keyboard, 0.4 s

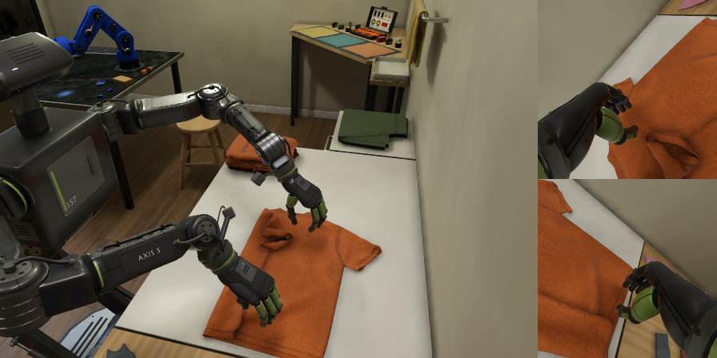R -38 689 538, 0 100 0, 95 0 -30, 35, tips 15 22 124, 21 72 125, 4 72 125, -13 73 122, -28 75 109. L 79 690 806, -1 100 0, -88 -1 48, 35, tips 15 -22 124, 21 -72 125, 4 -72 125, -13 -73 122, -28 -74 109. Base. Camera 776, -1 56 83, 100 2 0

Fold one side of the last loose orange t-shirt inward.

R> d1 r3 s1 L> a1 r3 w1
